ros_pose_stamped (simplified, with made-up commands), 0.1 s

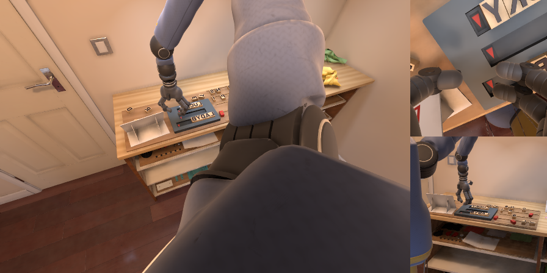R 589 -571 74, 0 -1 -100, -94 -34 1, 38, tips 0 -31 158, 15 30 160, -15 29 160. Base. Head -59 51. Camera 95 -74 708, 32 -53 -78, -86 -52 0
pose: {position: {x: 0.5891, y: -0.5707, z: 0.0740}, orientation: {x: 0.818, y: -0.576, z: 0.001, w: 0.005}}
gripper: {position: 0.0380}
thumb: {thumb_x: 0.0000, thumb_y: -0.0310, thumb_z: 0.1581}
index: {index_x: 0.0152, index_y: 0.0297, index_z: 0.1605}
middle: {middle_x: -0.0152, middle_y: 0.0293, middle_z: 0.1601}
base: {forward: 0.0000, left: 0.0000, turn_left: 0.000}
head: {pan: -1.026, tilt: 0.889}

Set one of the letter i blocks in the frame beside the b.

pose: {position: {x: 0.6262, y: -0.5555, z: 0.0754}, orientation: {x: 0.914, y: -0.405, z: 0.003, w: 0.000}}
gripper: {position: 0.0384}
thumb: {thumb_x: 0.0000, thumb_y: -0.0310, thumb_z: 0.1582}
index: {index_x: 0.0152, index_y: 0.0304, index_z: 0.1604}
middle: {middle_x: -0.0152, middle_y: 0.0294, middle_z: 0.1600}
base: {forward: -0.0001, left: 0.0000, turn_left: 0.000}
head: {pan: -1.024, tilt: 0.889}
